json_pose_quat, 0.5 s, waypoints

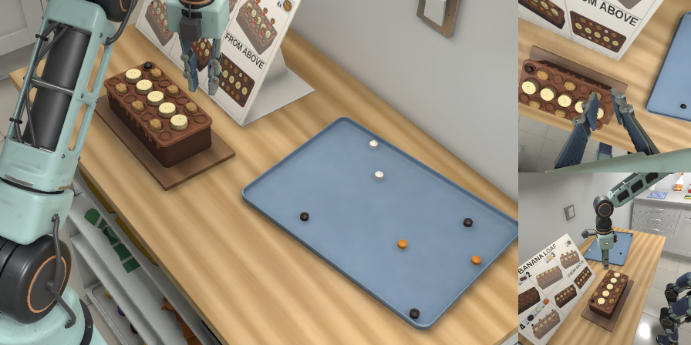R 511 331 150, 1 0 -100, 62 -78 0, 26. Base. Camera -61 -625 1066, 41 56 -72, 81 -59 0
{"arm": {"position": [0.511, 0.331, 0.150], "rotation": [0.000, 0.944, 0.330, 0.005], "gripper": 0.026}, "base": [0.000, 0.000, 0.000]}

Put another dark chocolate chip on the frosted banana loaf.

{"arm": {"position": [0.529, 0.157, 0.118], "rotation": [0.002, 0.948, 0.319, 0.000]}}
